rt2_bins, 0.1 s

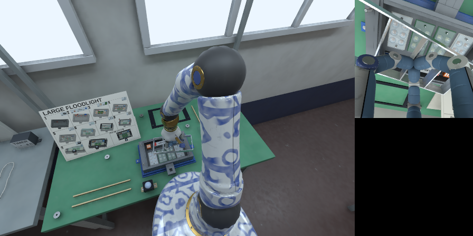R 398 40 923, 0 -1 -100, 23 97 -1, 1, tips 0 -9 133, 6 5 133, -7 4 133. Base. Camera 13 129 1605, 61 -19 -77, -29 -96 0

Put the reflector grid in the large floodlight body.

0 127 136 118 129 128 140 255 128 128 128 128 128 128 128 128 128 128 128 128
